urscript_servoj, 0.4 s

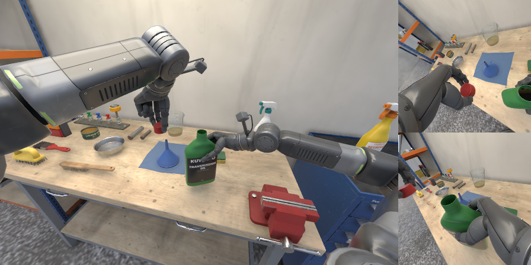R joints 85 93 -81 122 91 -31 67, 448 -296 1081, 24 77 -60, 95 -30 0, 50, tips 15 13 124, 21 78 125, 4 78 125, -13 79 121, -28 77 109. L joints 121 -16 -86 54 79 -94 74, 498 -172 1202, 0 0 -100, -100 -10 0, 33, tips 15 -22 125, 24 -70 125, 6 -70 126, -10 -42 58, -22 -42 52. Torso joints 294. Camera 90 -53 1411, 73 -47 -50, -53 -85 2
servoj([1.4912, 1.6189, -1.4070, 2.1368, 1.5850, -0.5340, 1.1678]) # right
rq_move(122) # right
set_thumb([0.015, 0.013, 0.124]) # right
set_index([0.021, 0.078, 0.125]) # right
set_middle([0.004, 0.078, 0.125]) # right
set_ring([-0.013, 0.079, 0.121]) # right
set_little([-0.028, 0.077, 0.109]) # right
servoj([2.1126, -0.2778, -1.4965, 0.9424, 1.3736, -1.6329, 1.2955]) # left
rq_move(167) # left
set_thumb([0.015, -0.022, 0.125]) # left
set_index([0.024, -0.070, 0.125]) # left
set_middle([0.006, -0.070, 0.126]) # left
set_ring([-0.010, -0.042, 0.058]) # left
set_little([-0.022, -0.042, 0.052]) # left
set_torso([0.294])

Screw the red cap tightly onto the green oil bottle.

servoj([1.4945, 1.4526, -1.4890, 2.2195, 1.1891, -0.5142, 1.5551]) # right
rq_move(162) # right
set_thumb([0.018, 0.050, 0.114]) # right
set_index([0.020, 0.058, 0.121]) # right
set_middle([0.004, 0.066, 0.123]) # right
set_ring([-0.013, 0.074, 0.121]) # right
set_little([-0.027, 0.075, 0.109]) # right
servoj([2.1335, -0.3328, -1.4892, 0.9178, 1.3804, -1.6842, 1.3690]) # left
rq_move(205) # left
set_thumb([0.015, -0.030, 0.123]) # left
set_index([0.023, -0.065, 0.125]) # left
set_middle([0.006, -0.066, 0.125]) # left
set_little([-0.021, -0.041, 0.053]) # left
set_torso([0.295])
